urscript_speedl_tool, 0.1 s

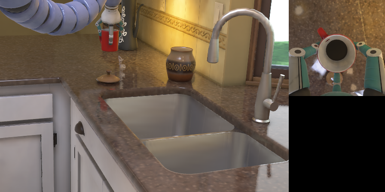R -141 406 2193, -4 91 41, 91 20 -35, 75, tips 0 -47 146, 40 24 146, -37 21 146. Camera 798, 1 30 95, 100 -4 0

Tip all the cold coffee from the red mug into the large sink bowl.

speedl(in_tool([0.000, -0.004, 0.002, 0.00, 0.00, 0.00]), a=5)
rq_move(147)
set_thumb([0.000, 0.000, 0.000])
set_index([0.000, 0.000, 0.000])
set_middle([0.000, 0.000, 0.000])
